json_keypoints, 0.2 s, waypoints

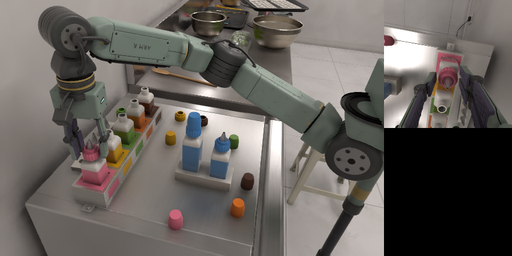R 780 178 136, 0 0 -100, 98 18 0, 44. Base. Camera 466 581 538, 19 -79 -58, -96 -26 5
{"arm": {"points": [780.3, 178.1, 255.6, 748.5, 172.5, 135.7, 811.5, 184.1, 135.6]}, "base": [0.0, 0.0, 0.000]}

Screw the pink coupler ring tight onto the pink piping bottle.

{"arm": {"points": [780.3, 178.2, 255.6, 754.3, 159.2, 135.7, 805.8, 197.3, 135.6]}, "base": [0.0, 0.1, 0.000]}
